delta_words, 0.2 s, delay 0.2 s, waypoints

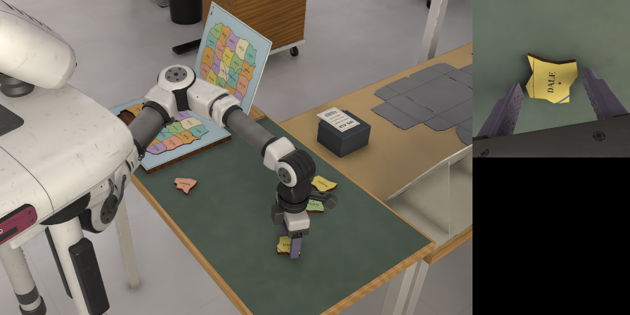R 121 950 877, 0 100 1, 20 1 -98, 67. Base. Camera 973, 0 62 78, 100 1 0

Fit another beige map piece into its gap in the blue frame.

R down 5 tipaway 0 B500500500
